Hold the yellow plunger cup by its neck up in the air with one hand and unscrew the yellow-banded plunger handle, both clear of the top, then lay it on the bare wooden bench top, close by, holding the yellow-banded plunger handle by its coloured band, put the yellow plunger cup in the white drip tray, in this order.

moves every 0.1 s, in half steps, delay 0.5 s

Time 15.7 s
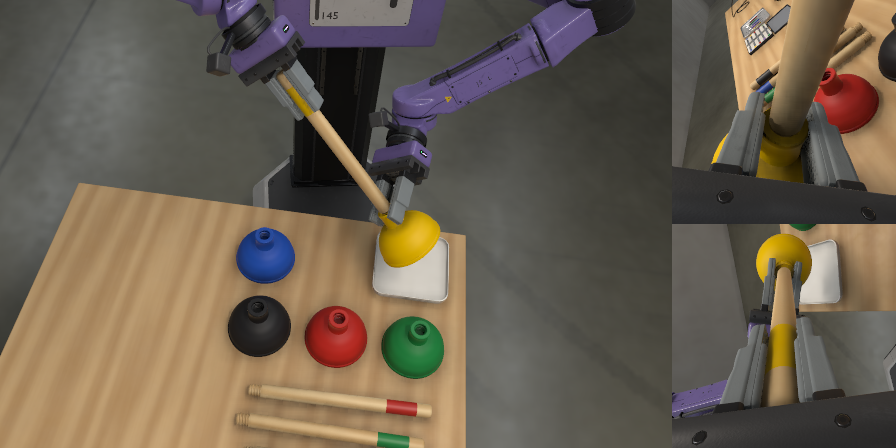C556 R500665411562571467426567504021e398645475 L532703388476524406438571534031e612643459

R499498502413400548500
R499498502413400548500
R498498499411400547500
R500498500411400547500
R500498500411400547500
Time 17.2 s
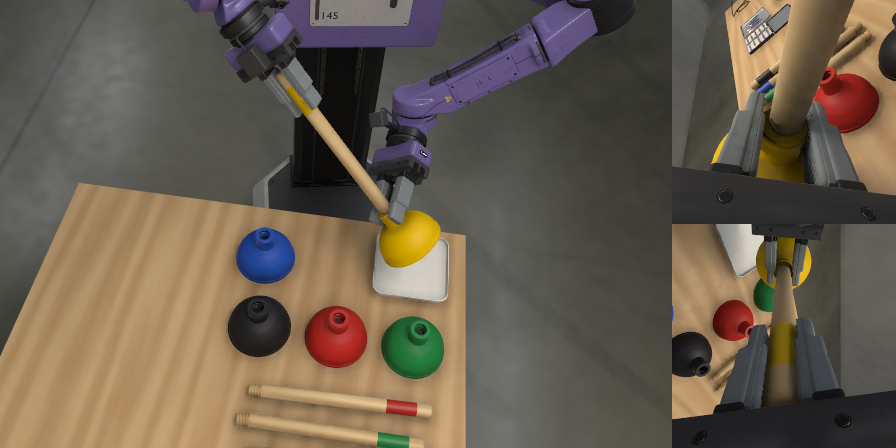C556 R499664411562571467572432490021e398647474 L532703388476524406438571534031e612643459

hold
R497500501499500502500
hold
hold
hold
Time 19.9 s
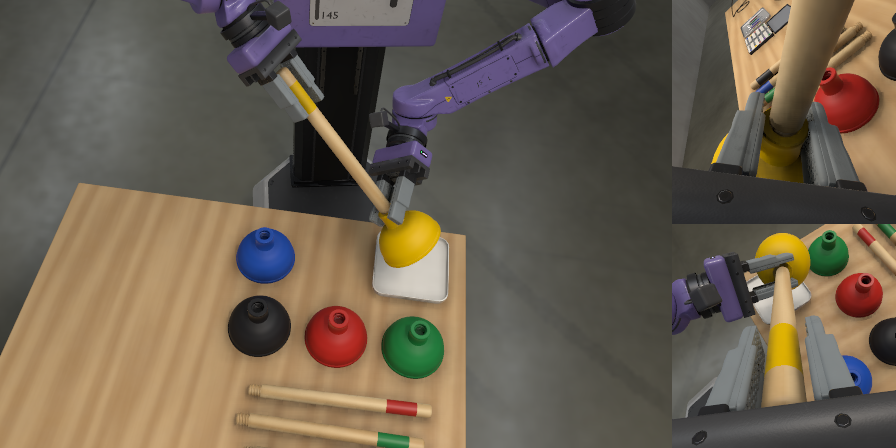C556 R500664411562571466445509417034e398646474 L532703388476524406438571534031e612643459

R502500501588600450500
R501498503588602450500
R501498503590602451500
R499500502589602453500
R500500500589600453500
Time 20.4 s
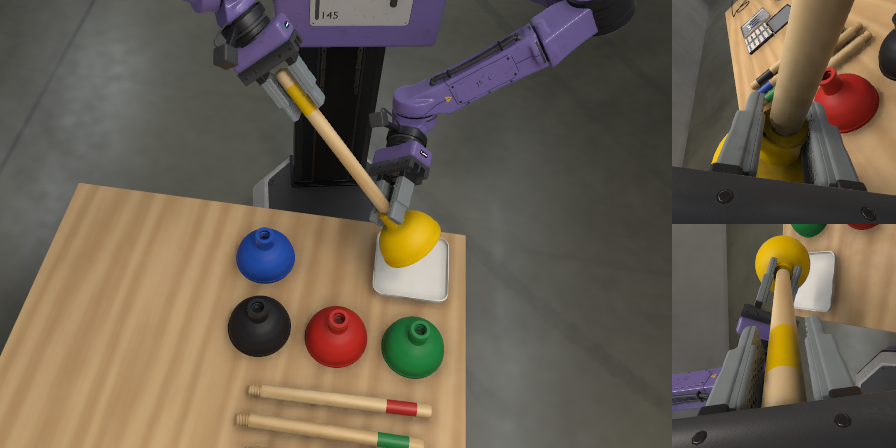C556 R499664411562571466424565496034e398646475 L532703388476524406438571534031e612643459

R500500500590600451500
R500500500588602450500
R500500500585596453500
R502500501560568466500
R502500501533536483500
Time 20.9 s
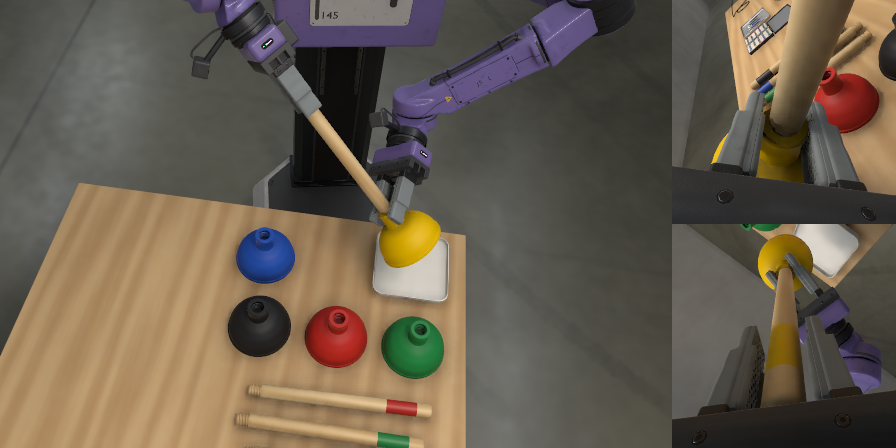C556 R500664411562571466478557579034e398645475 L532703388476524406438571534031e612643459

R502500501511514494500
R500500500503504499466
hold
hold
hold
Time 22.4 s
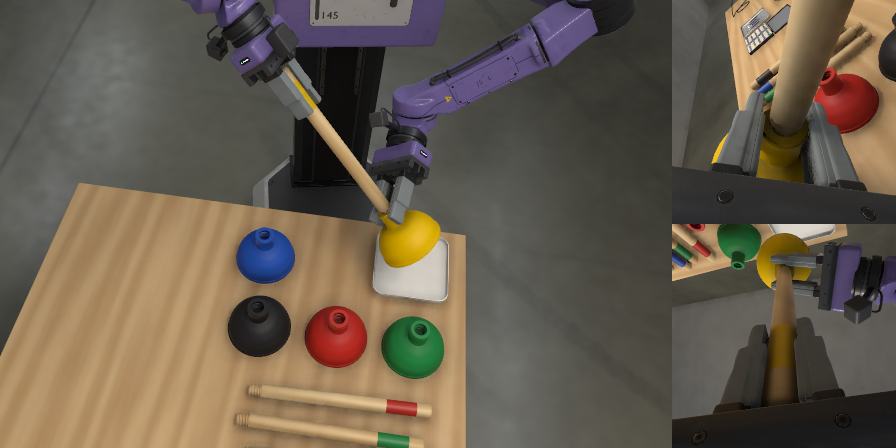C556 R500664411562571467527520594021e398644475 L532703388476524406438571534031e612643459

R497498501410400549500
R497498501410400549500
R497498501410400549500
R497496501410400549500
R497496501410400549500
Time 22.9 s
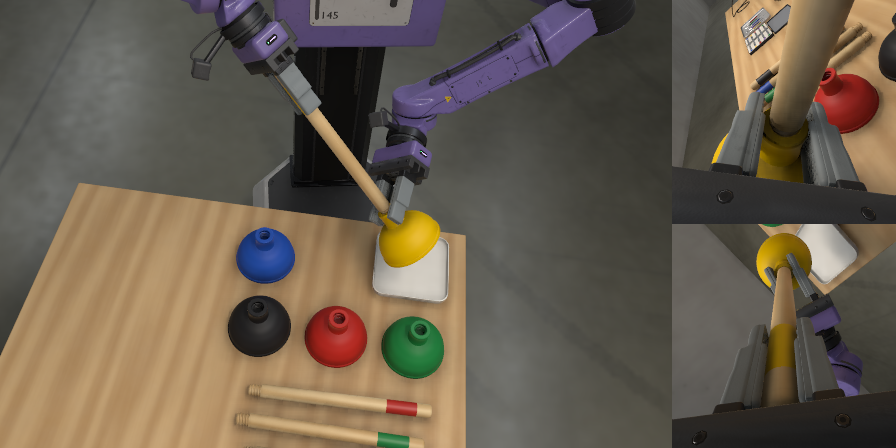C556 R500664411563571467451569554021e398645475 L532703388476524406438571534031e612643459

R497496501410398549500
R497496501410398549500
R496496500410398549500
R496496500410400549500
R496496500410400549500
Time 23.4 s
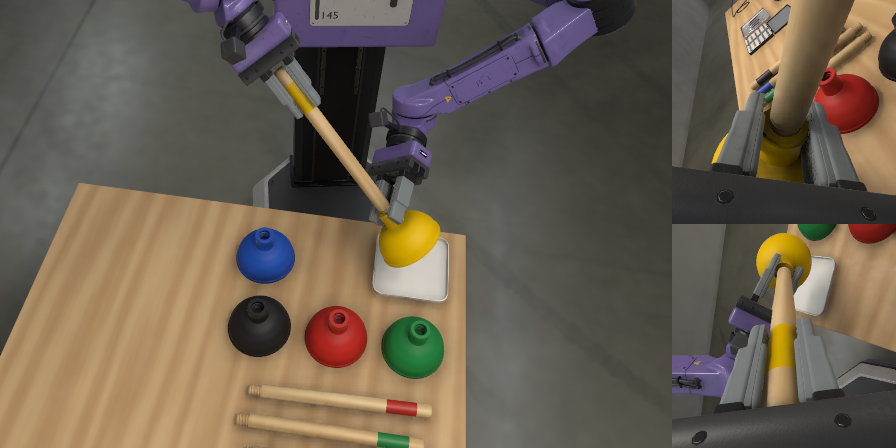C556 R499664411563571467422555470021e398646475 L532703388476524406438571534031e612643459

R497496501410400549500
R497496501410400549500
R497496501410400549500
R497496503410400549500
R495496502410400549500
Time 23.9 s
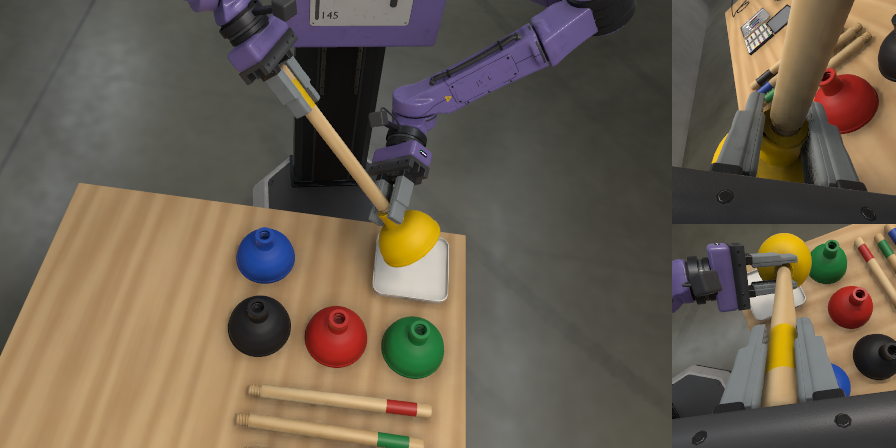C556 R499664411563571467471482406021e398646475 L532703388476524406438571534031e612643459

R495496502410400549500
R496496500410398549500
R496494500410398549500
R497494501415404547500
R497496501438432535500
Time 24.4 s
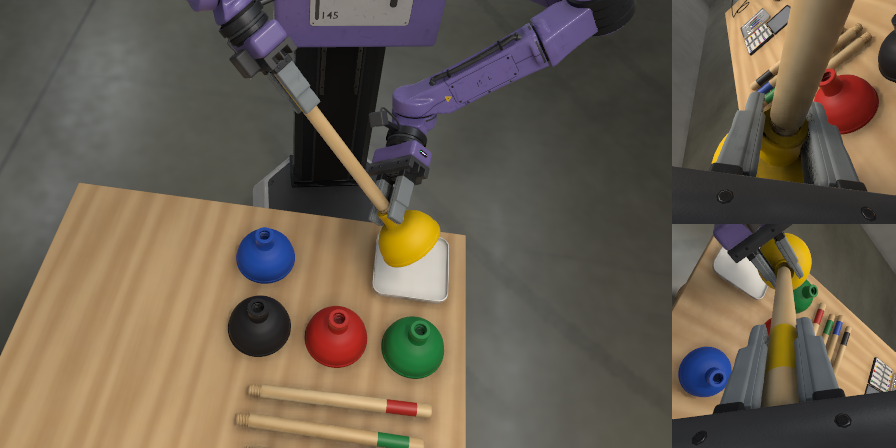C556 R499663411562571467548432444021e398647475 L532703388476524406438571534031e612643459

hold
hold
R497496501
hold
hold
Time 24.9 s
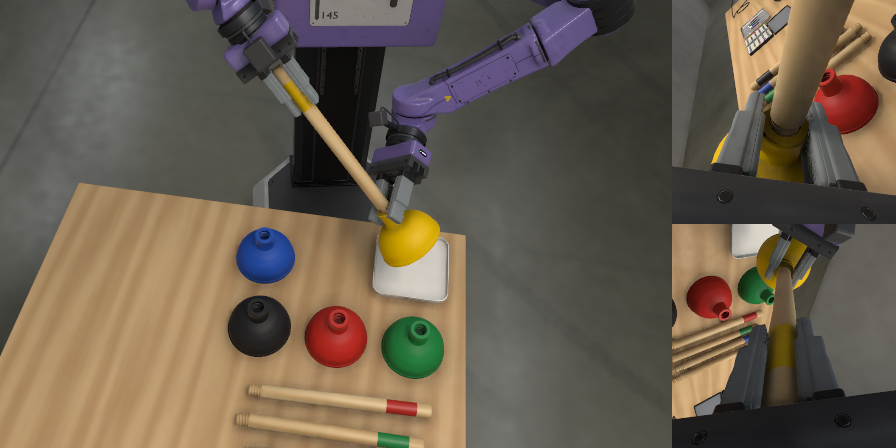C556 R499663411563571467577449537021e398647475 L532703389476524406438571534031e612643459

R497498501499502502513
R500500500503506499500
R502502501528534486500
R503502499556564469500
R502500501577588456500
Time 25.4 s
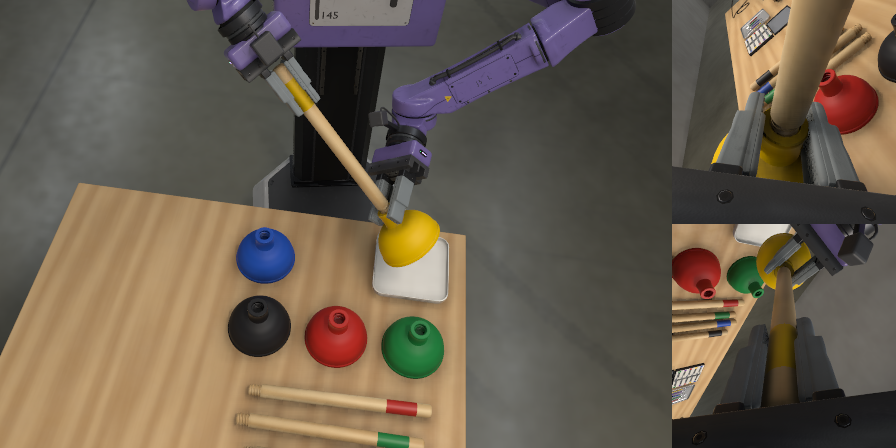C556 R499663411562571467573461556021e398647475 L532703388476524406438571534031e612643459

R500500500585598451500
R500500500587600452500
R500500500590602451500
R500500500590602451500
R500500500590602451500
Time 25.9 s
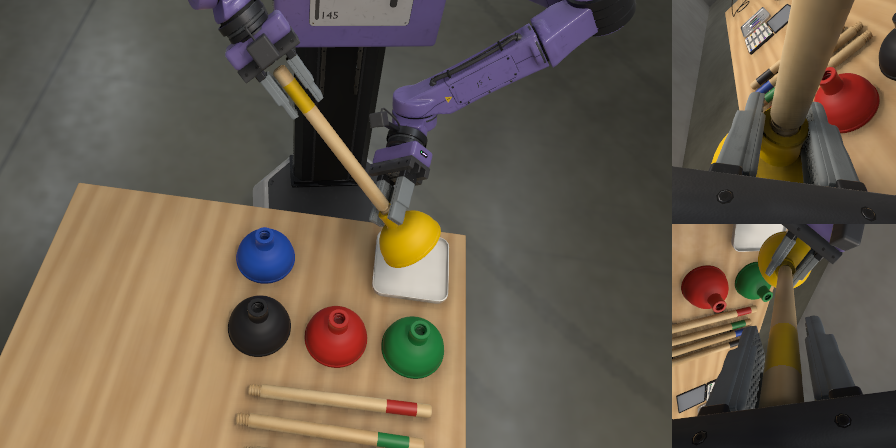C556 R499663411562571466578446530034e398647475 L532703388476524406438571534031e612643459

R500500500587602452500e501502498
R499500502587602452500
R501500503588602450500
R502500501588602450500
R500498500588600450500
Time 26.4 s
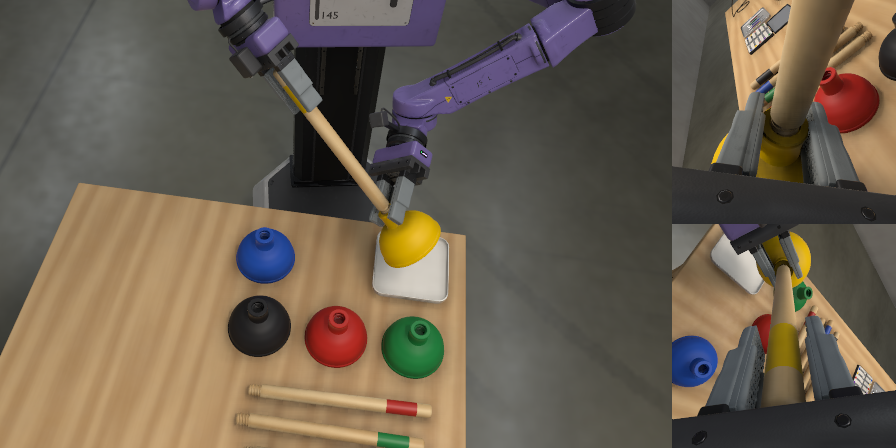C556 R499663411562571466543433439034e398646475 L532703388476524406438571534031e612643459

R500500500588600450500
R500500500590602451500
R500500500590602451500
R502500501589602453500
R501500503587602452500
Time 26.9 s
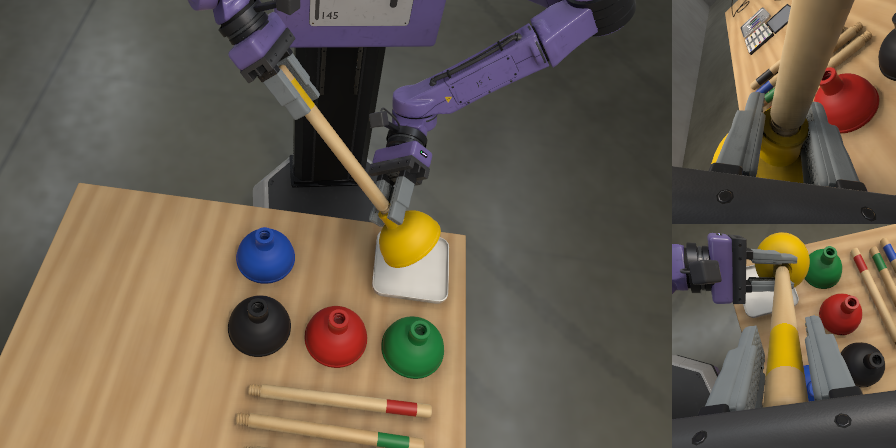C556 R499663411562571466465486407034e398647475 L532703388476524406438571534031e612643459

R501500503587602452500
R499498502588602450500
R500498500590600451500
R500500500590600451500
R500500500590600451500
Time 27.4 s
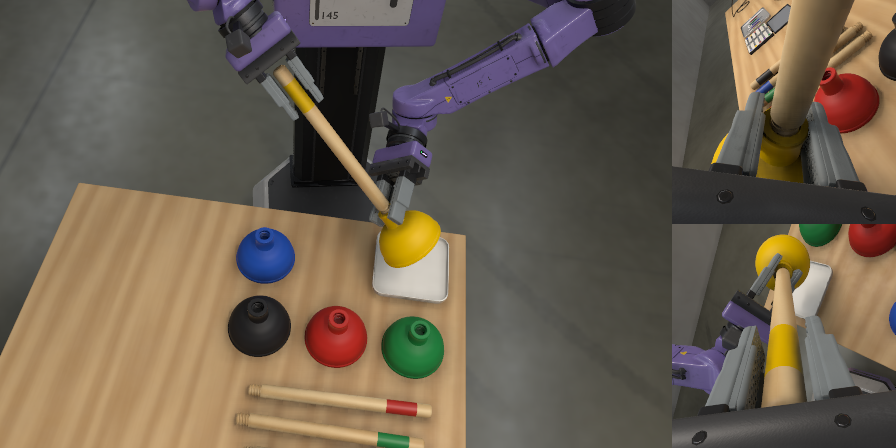C556 R499663411562571466423548458034e398646475 L532703388476524406438571534031e612643459

R500500500587602452500
R500500500587602452500
R500500500589602453500
R502500501590602451500
R502500501585596453500
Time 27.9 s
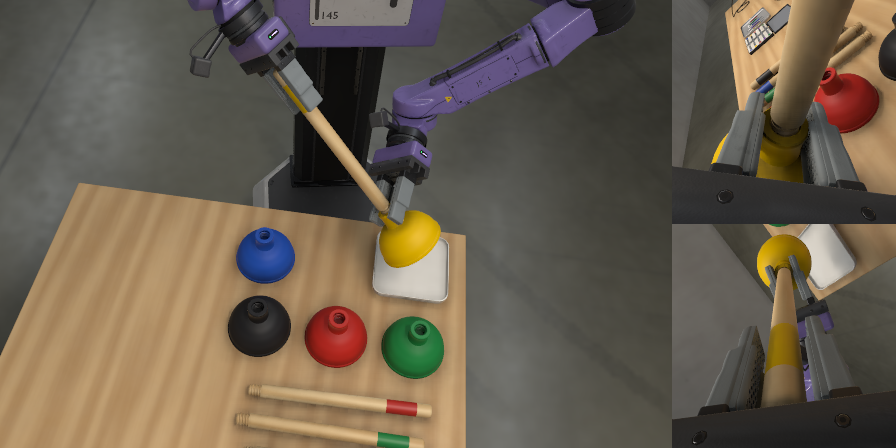C556 R499663411562571467456567560034e398645476 L532703388476524406438571534031e612643459

R502500501560568466500
R499500502
R499500502511514494500
R499500502503504499466
hold
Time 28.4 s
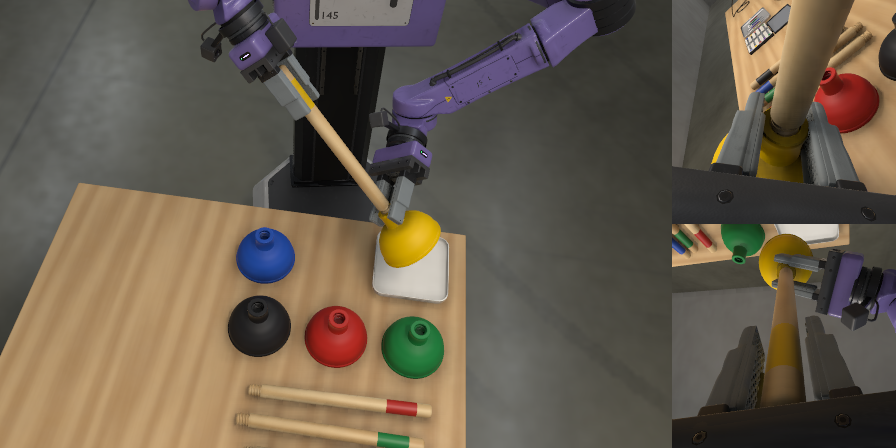C556 R499663411562571466534515593034e398644476 L532703388476524406438571534031e612643459

R500498500
R501498498500500500500
R500498500495494502500
R500498500470468515500
R499498502442436530500
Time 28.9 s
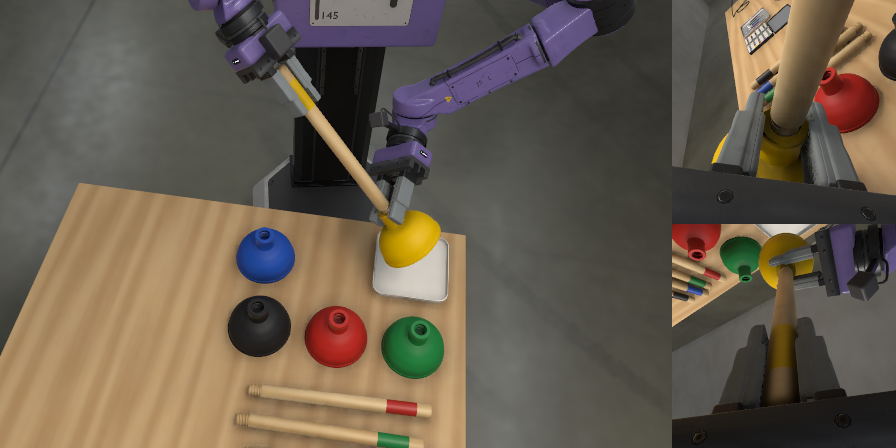C556 R499663411562571466555492583022e398644477 L532703388476524406438571534031e612643459

R497498501422414541500
R497498501413404546500
R498498499411400547500
R498498499410400549500
R499498502410400549500
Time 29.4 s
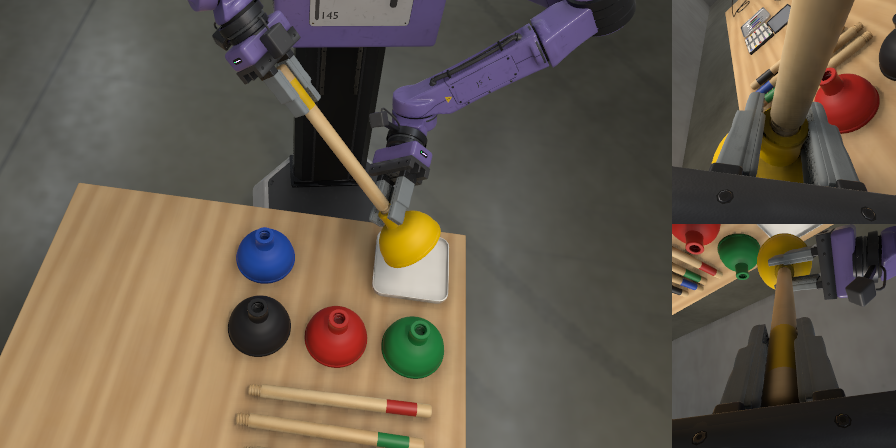C556 R499663411562571467546501589021e398644476 L532703388476524406438571534031e612643459

R499498502410400549500
R497498501410400549500
R497498501410400549500
R497496501410400549500
R497496501410400549500
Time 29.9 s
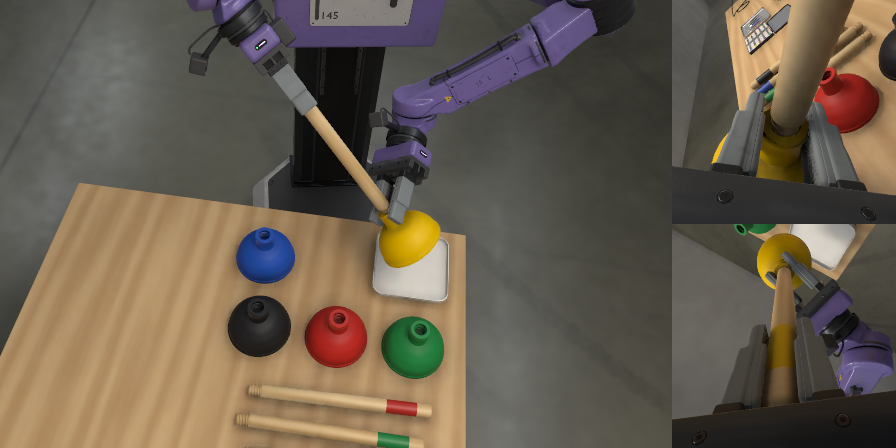C556 R499663411562571467472560575021e398645476 L532703388476524406438571534031e612643459

R497496501410400549500
R497498501410398549500
R497498501410398549500
R497496501410400549500
R497496501410400549500
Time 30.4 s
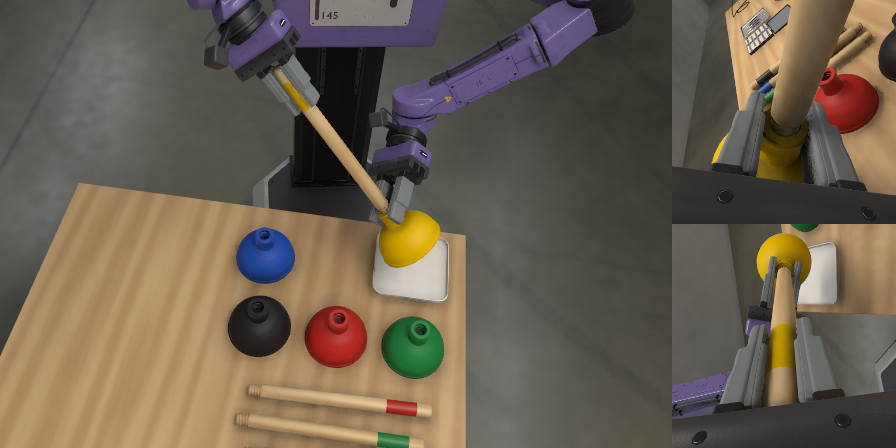C556 R499663411563571467423563489021e398645476 L532703388476524406438571534031e612643459

R497496501410400549500
R497496501410400549500
R497496501410400549500
R496496500409400551500
R496496500409398551500
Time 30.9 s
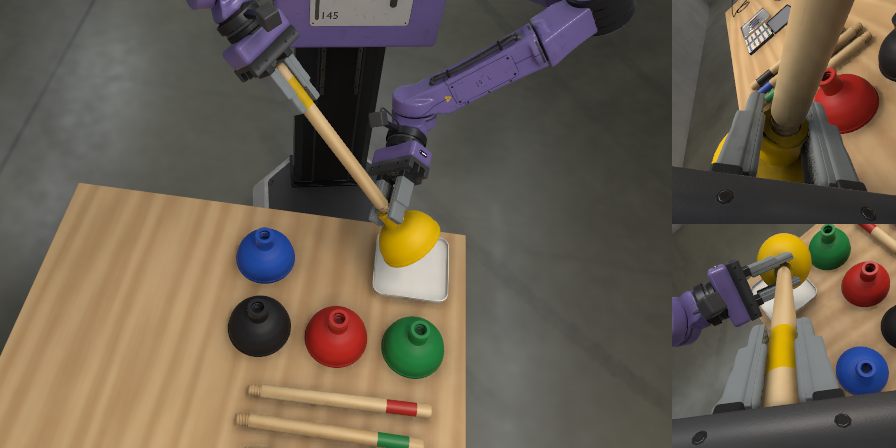C556 R498663411563571467450504414021e397646476 L532703388476524406438571534031e612643459

R496496500410400549500
R497496501410400549500
R497496501410400549500
R497496501409400551500
R497496501410400549500
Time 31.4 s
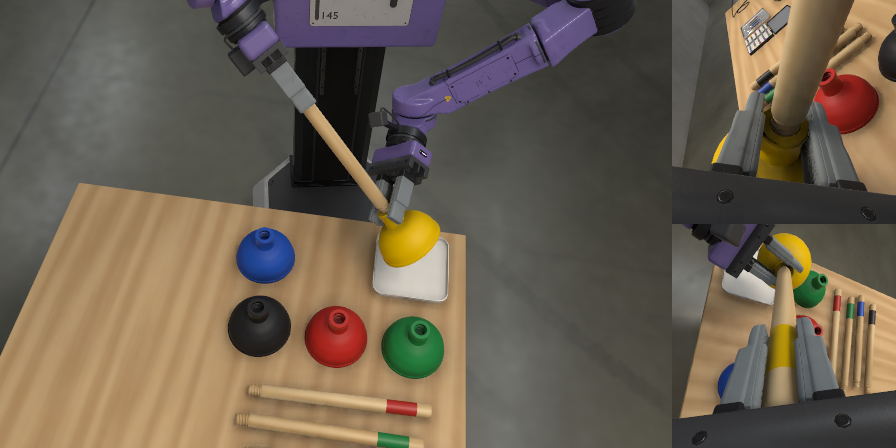C556 R498663412563571467518445418021e397646476 L532703388476524406438571534031e612643459

R497496501413404546500
R497496501438432535500
hold
R497496501486488507500
hold
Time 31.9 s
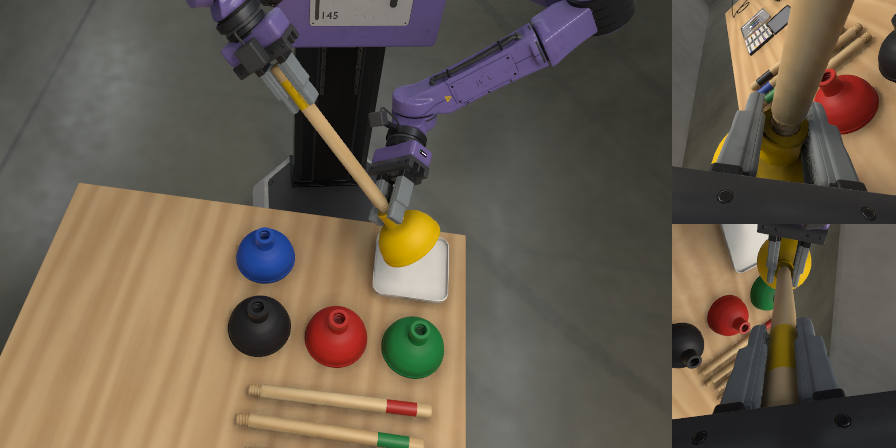C556 R498662412563571467577437509021e397647475 L532703388476524406438571534031e612643459

hold
hold
R498498499500502500521
R500498500503506499500
R500498500515530485500
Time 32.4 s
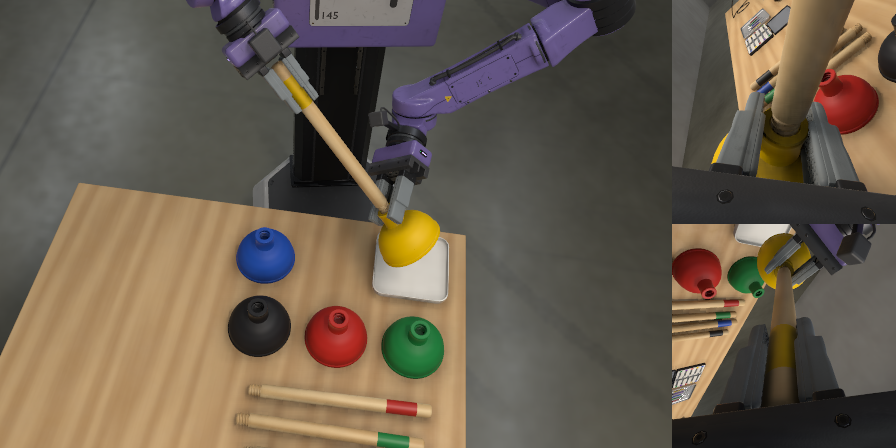C556 R498662412562571467573461556021e397647475 L532703388476524406438571534031e612643459

R501498498529558471500
R496496498543584459500e490512513
R494494498549598455500
R494496500553606457500
R494496500556610459500
R493498501560616465500
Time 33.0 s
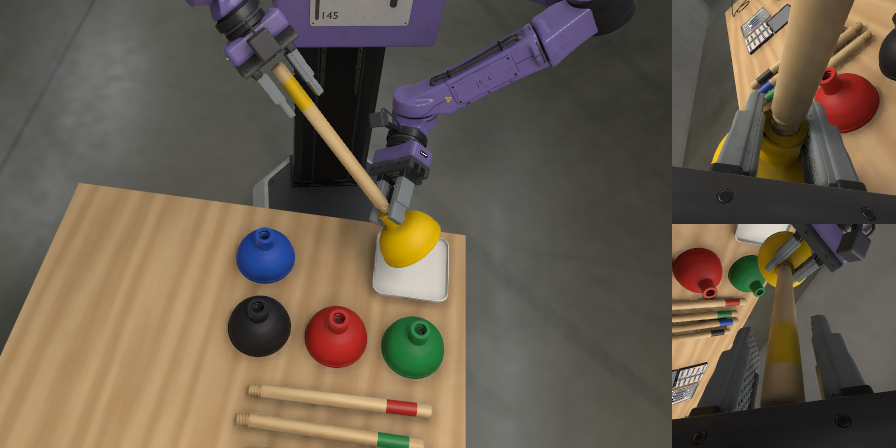C556 R498662411562570466575459552042e397647476 L532703388476524406438571534031e612643459

R492498503565618469500
R491498505570620473500
R493498506575620477500
R492498508579618481500
R496498509585614484500
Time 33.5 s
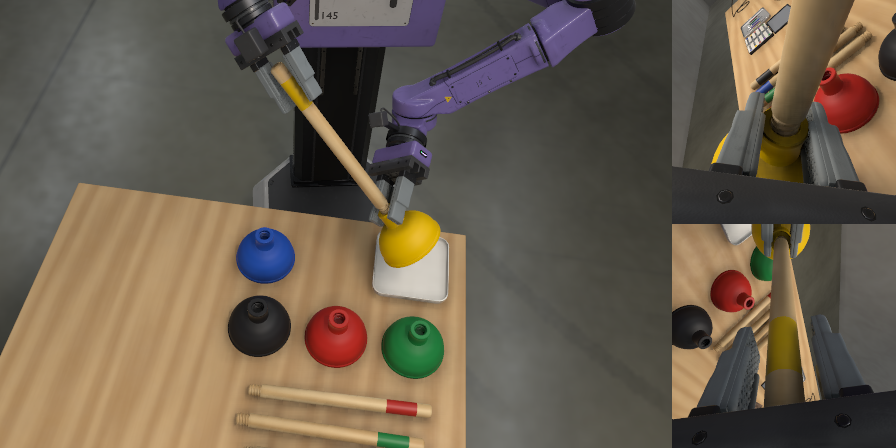C556 R497661411553568449569431480042e397647477 L532703388476524406438571534031e612643459

R497496512590608486500
R500496511595602486500e565480449
R500494511598596483500
R501494507599590481500
R501492507598582478500
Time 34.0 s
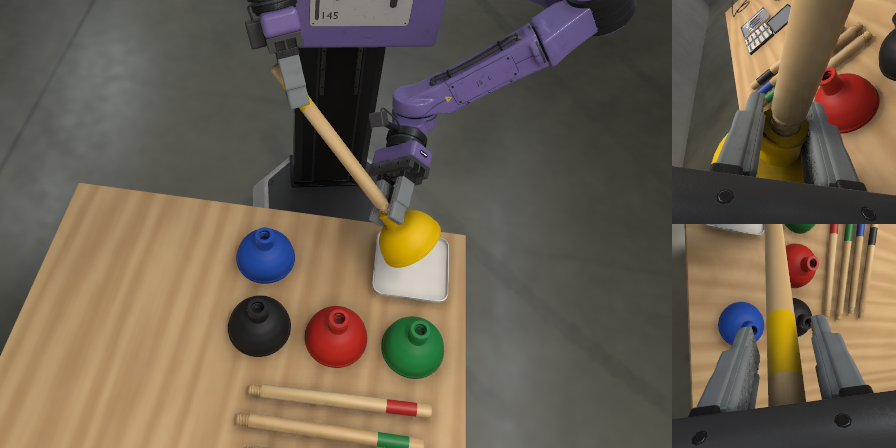C556 R495661412524587456506454411042e408633470 L532703388476524406438571534031e612643459

R500492504597576476500
R501492503594570472500
R500494500588562472500
R498494499561542478500
R498496499
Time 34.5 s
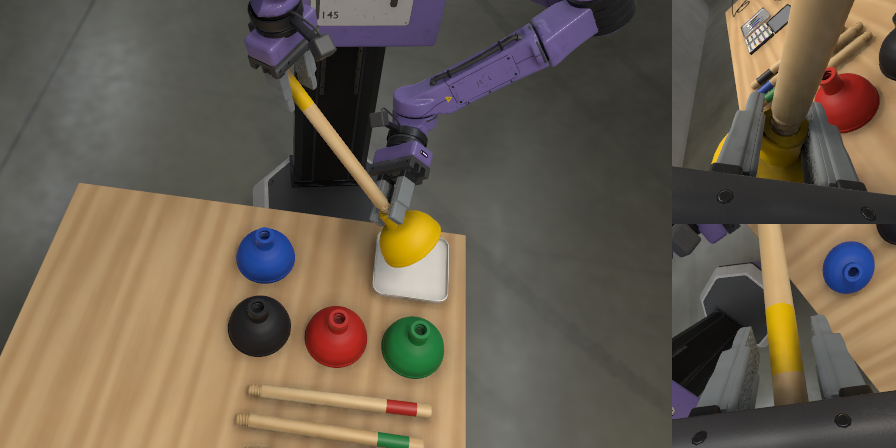C556 R495660414520598509437520425042e420629460 L532703388476524406438571534031e612643459

hold
hold
R502500501500500500500
hold
R498500499500500500460
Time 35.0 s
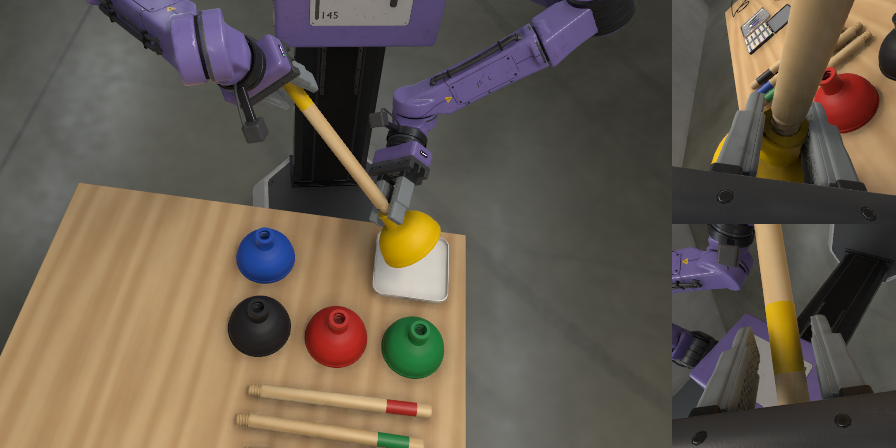C556 R495659414551571549423563489042e420638454 L532703388476524406438571534031e612643459

R500500500500500500460
R501500503500500500473
hold
R499500502494494504500
R500500500485484509500 L500498500
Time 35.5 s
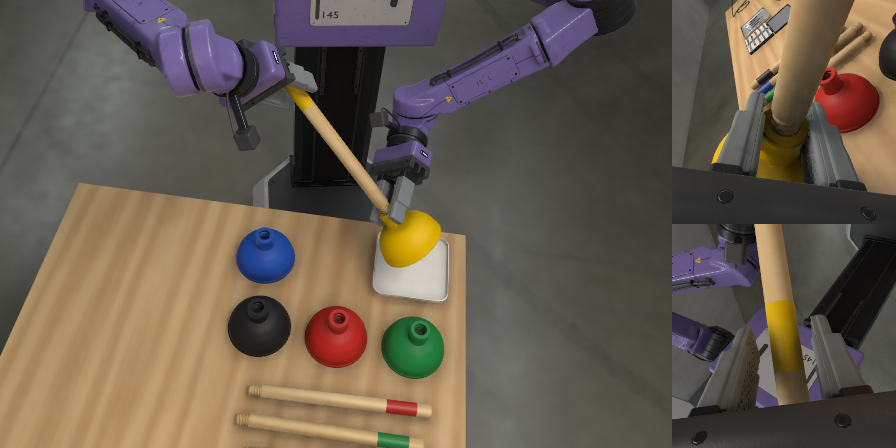C556 R495659414554568550424564494042e419640454 L532703388476524406438571534031e612643459

R500500500477474514500
R500500500472468516500
R499500502469466517500
R497500501469466517500
R497500501471466518500
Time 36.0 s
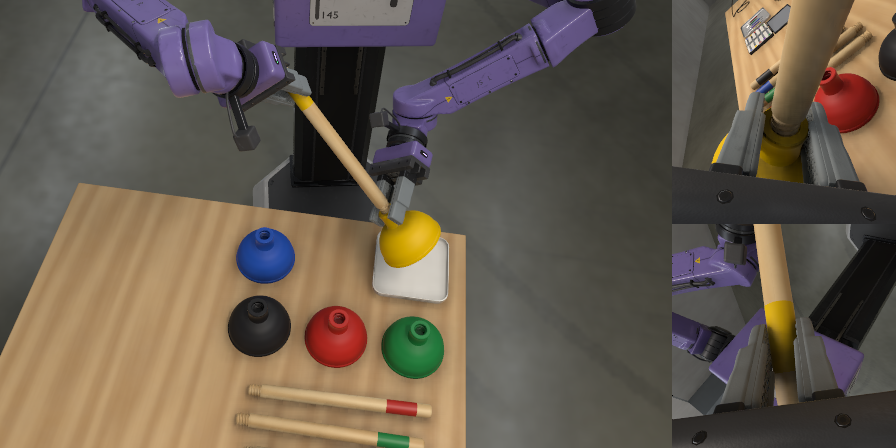C556 R495659414553568550424564494021e419639454 L532703388476524406438571534031e612643459

R497500501471466518500
R498500499471466518500
R500500500469466517500
R497500501471466518500
R497500501469466517500
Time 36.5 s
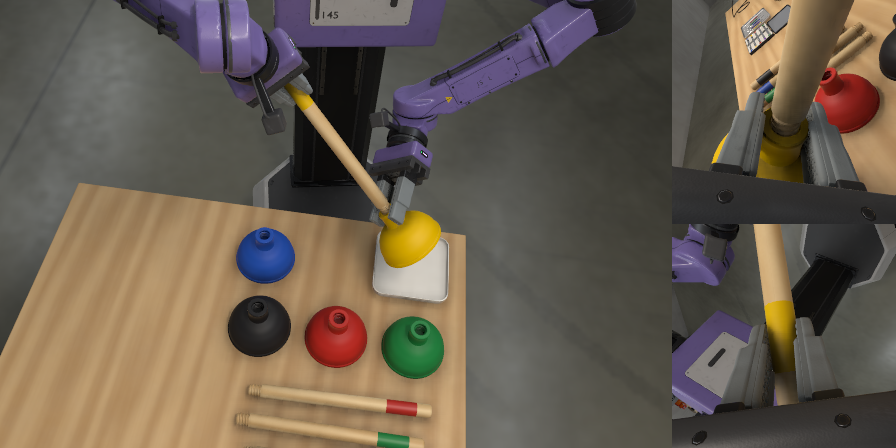C556 R495659414535582545422552465021e425633454 L532703388476524406438571534031e612643459

R497500501471466518500
R498498499471466518500
R498498499471466518500
R498500499471466518500
R498500499471466518500
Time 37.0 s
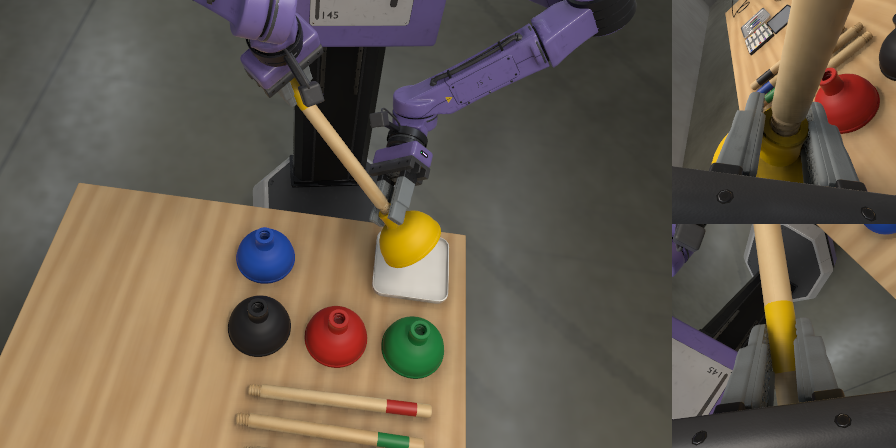C556 R494659414517593534428535440021e430626456 L532703388476524406438571534031e612643459

R497500501471466518500
R497498501471468518500
R497498501471468518500
R498498499471466518500
R498498499471466518500
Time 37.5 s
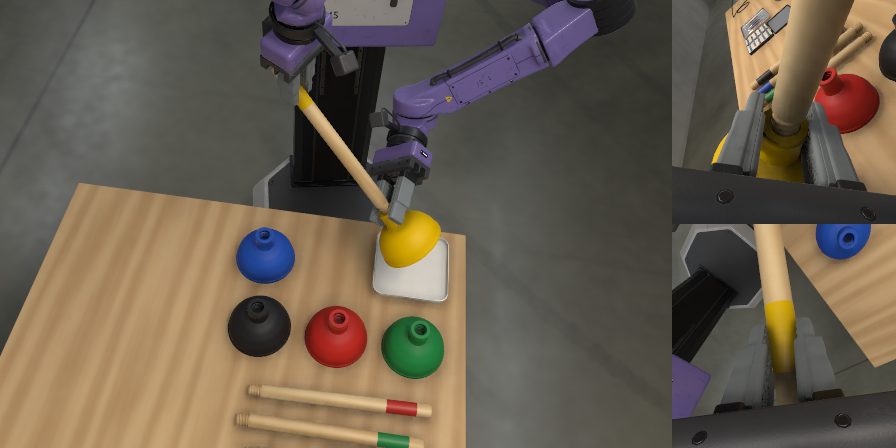C556 R494659414498599512445509417021e432621459 L532703388476524406438571534031e612643459

R498498499470466520500
R498498499471468518500
R498498499471468518500
R498498499471468518500
R498498499469466517500
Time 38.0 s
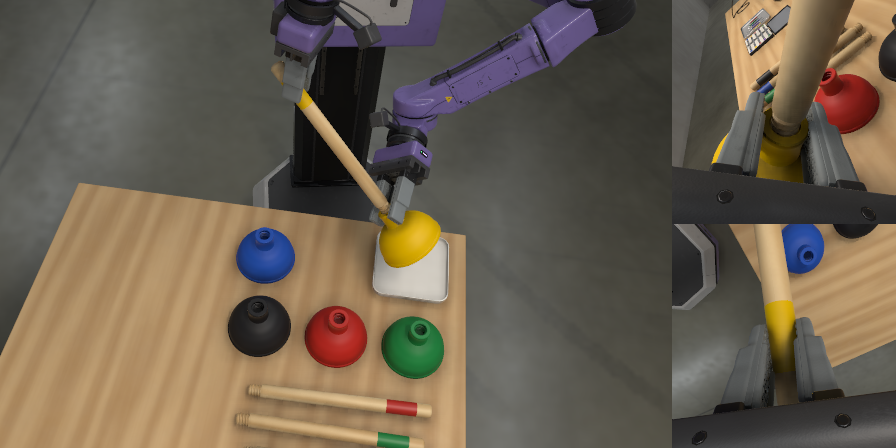C556 R494659414486598488468484407021e430618463 L532703388476524406438571534031e612643459

R498498499469466517500
R497494503474472515500
R491490505
R491488507
hold
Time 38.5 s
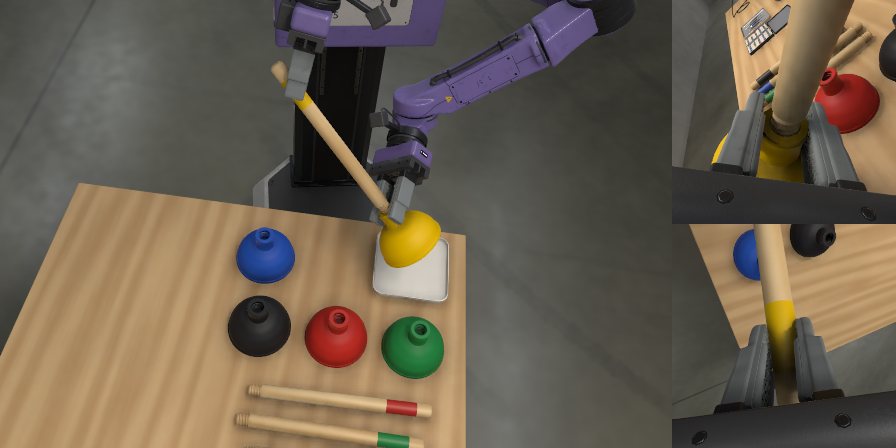C556 R494659413481591463495461408021e428616467 L532703388476524406438571534031e612643459

hold
hold
R503498499491492507500 L505508498509506495500
R506504496482480512500 L505510498516514492500
R508504497474472515500 L500506500522522488500
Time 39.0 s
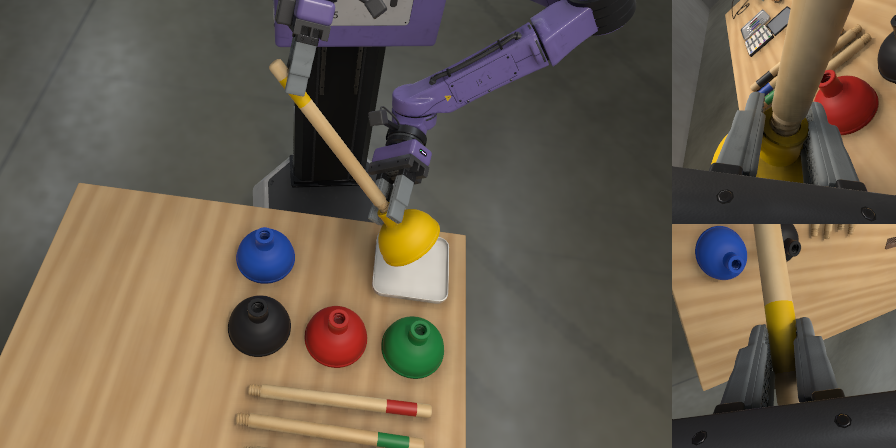C556 R493658413482582446514447416021e424616470 L532703389476524406438571534031e612643459

R507504499472470514500 L498502504522526488500
R502500501472468514500 L496500505522528488500
R498498499472468516500 L495502507522528488500
R498498499472468516500 L498502506522528488500
R498498499472470516500 L498502506524526489500
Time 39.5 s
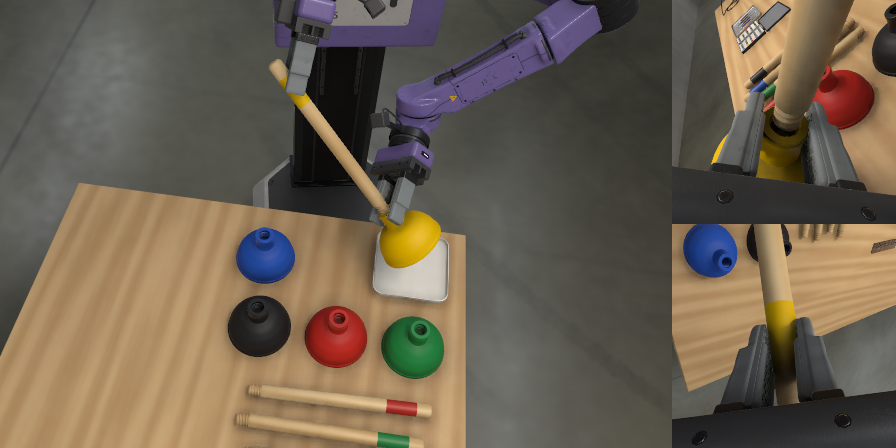C556 R493658413482577439522443421021e423616471 L532704388473530408442571540031e614642460

R500498500472470514500 L498502504524526489500
R497496501474472515500 L498500504522524488500
R495492502480480511500 L498500504515518491500
R491490505491488507500
R493492506
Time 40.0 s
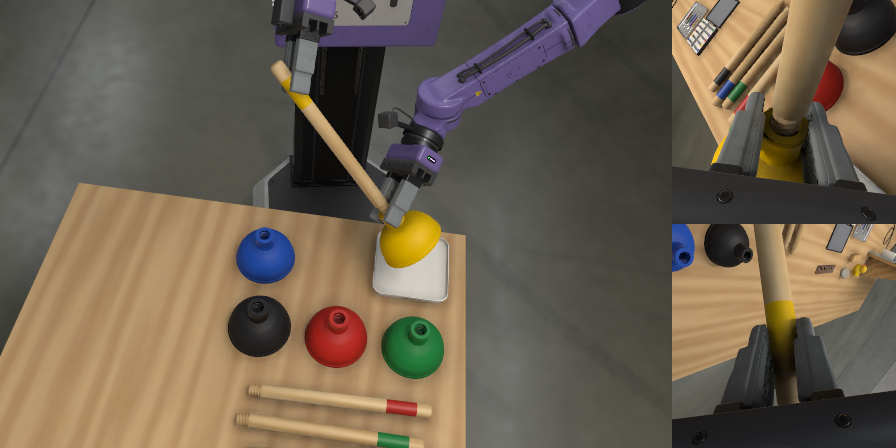C556 R494658413491562422545433442021e418618474 L531705389459547422458567562031e618637465

hold
hold
hold
L500498500
hold
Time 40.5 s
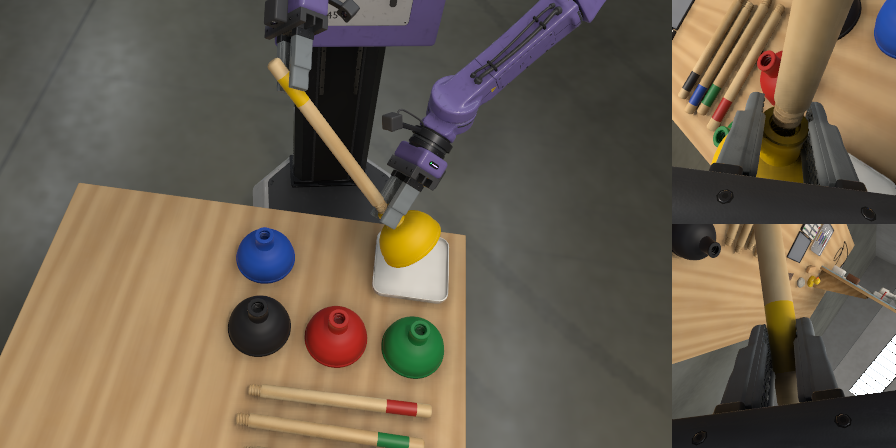C556 R493657413500549413559430460021e411622477 L531705390453558434471561574031e614628469

R497494503e492510499
R488484508499500497500e483522499
R475486507500506494500e471530501
R460498503502514484500
R454520496505520474500
R453538487505526467500
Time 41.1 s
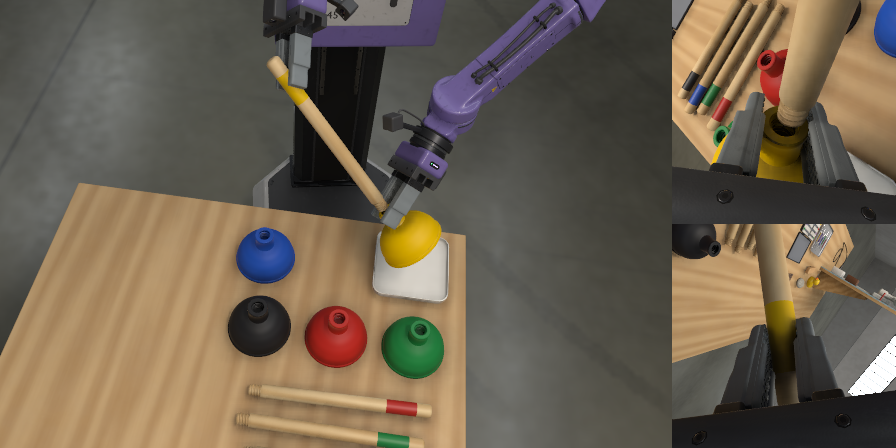C556 R493657413500549413559430460021e411622478 L531705390453558434471561574031e614628469

R457552484507530464500
R460558481507530462500 L502500501501500503500
R460560481509530463500 L504502502500498504500
R460560481509530463500 L506504500501494507500
R460560481509530463500 L509506499502492512500
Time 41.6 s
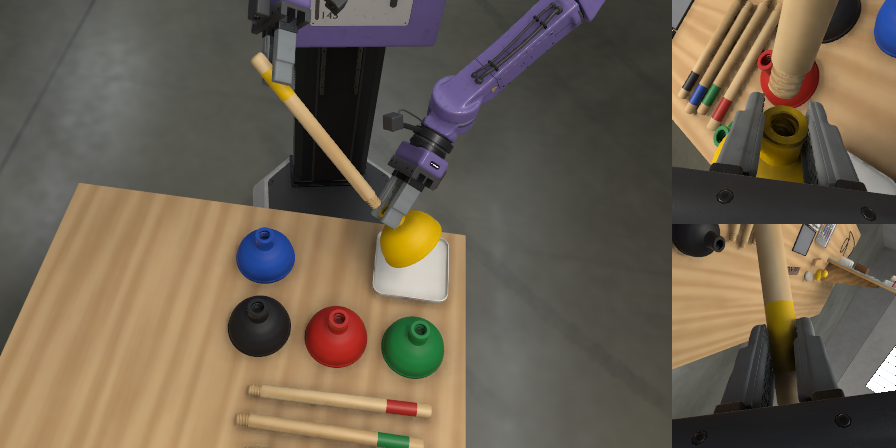C556 R486657414499551414548425455021e406628479 L531705390453558434471561574031e614628469

R461558479507530462500 L513510499504490517500
R463560480507530462500 L515510500505488519500
R462558482507530462500 L518514499504486521500
R462558482507530462500 L517512501505484524500
R460558481507530462500 L519514501505484524500
